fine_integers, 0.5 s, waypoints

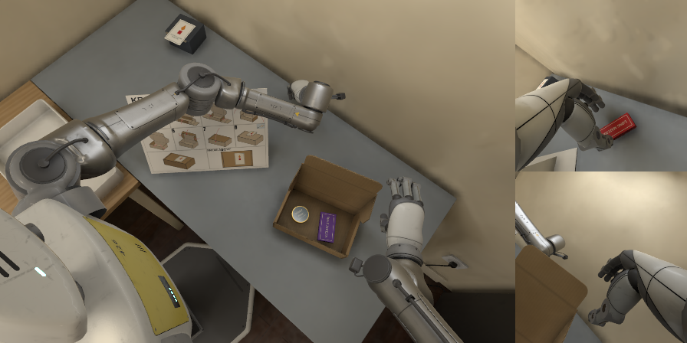R 631 -192 322, 47 33 -82, 67 47 58, 69, tips 12 8 134, 25 93 136, 6 94 135, -11 94 131. L 783 238 75, 0 0 -100, -37 -93 0, 58, tips 13 -14 134, 25 -87 136, 6 -88 135, -11 -89 131. Base. Camera 279 -153 1026, 21 28 -93, 78 -63 -2
63051,-19212,32230,12683,24445,7728,6938,1161,796,13390,2461,9349,13567,633,9360,13522,-1101,9422,13139,78280,23847,7535,-30836,5956,-44,5753,1252,-1376,13422,2477,-8728,13550,646,-8771,13517,-1149,-8868,13149,0,0,0

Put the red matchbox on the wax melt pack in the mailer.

63052,-19220,32226,12666,24429,7719,6887,1134,830,13388,2463,9355,13565,635,9342,13519,-1102,9405,13139,78775,23532,1598,-30805,6086,-36,5795,1267,-1373,13427,2476,-8743,13552,648,-8768,13513,-1144,-8911,13146,8,7,-1
